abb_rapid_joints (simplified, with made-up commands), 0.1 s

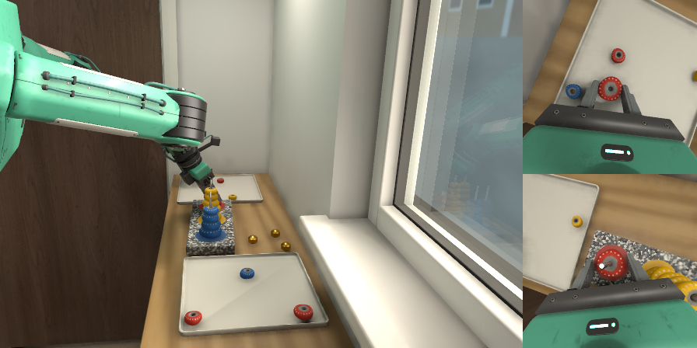R joints 74 -17 -108 64 -130 64 83, 585 262 66, 48 13 -87, 24 -97 -1, 62. L joints 64 70 -97 85 64 -30 -147, 620 543 20, 50 0 -86, 1 -100 1, 42. Torso joints 696. Base. Camera 304 -922 516, 33 89 -30, 94 -34 2
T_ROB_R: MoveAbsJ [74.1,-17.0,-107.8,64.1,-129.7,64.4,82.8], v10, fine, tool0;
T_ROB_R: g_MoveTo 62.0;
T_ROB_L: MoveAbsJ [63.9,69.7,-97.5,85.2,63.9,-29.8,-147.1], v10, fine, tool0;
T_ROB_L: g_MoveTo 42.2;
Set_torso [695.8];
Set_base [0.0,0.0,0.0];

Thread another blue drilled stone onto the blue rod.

T_ROB_R: MoveAbsJ [75.4,-16.4,-107.0,66.5,-129.3,65.9,83.5], v100, fine, tool0;
T_ROB_L: MoveAbsJ [64.6,70.4,-97.2,86.2,64.3,-30.8,-147.4], v40, fine, tool0;
T_ROB_L: g_MoveTo 32.2;
Set_base [0.0,0.1,0.0];
